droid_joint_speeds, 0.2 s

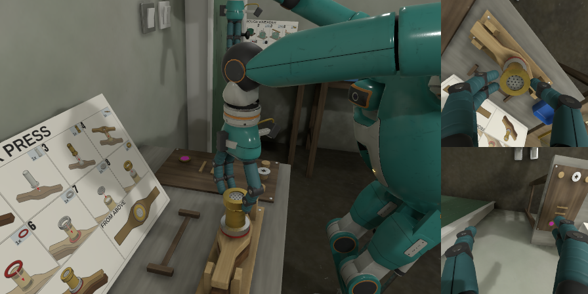R joints 123 62 -76 85 -70 102 143, 524 -174 296, 0 0 -100, 0 100 0, 126, tips 0 -75 146, 12 74 147, -12 74 147. L joints 122 87 -110 95 -72 74 149, 504 385 134, 1 0 -100, -53 85 0, 52, tips 0 35 145, 12 -34 147, -12 -34 147. Torso joints 432. Camera 518 863 473, 3 -89 -45, -100 -5 2

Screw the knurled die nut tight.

[-0.03, 0.00, -0.01, 0.00, 0.00, -0.02, 0.00, 0.00, 0.000, 0.000, 0.000, 0.000, 0.000, 0.000, 0.000, 0.000, 0.000, 0.04, -0.03, -0.10, 0.01, 0.00, -0.04, 1.05, 0.65, 0.000, 0.005, 0.000, 0.000, 0.011, 0.000, 0.000, 0.014, 0.000, 0.006]
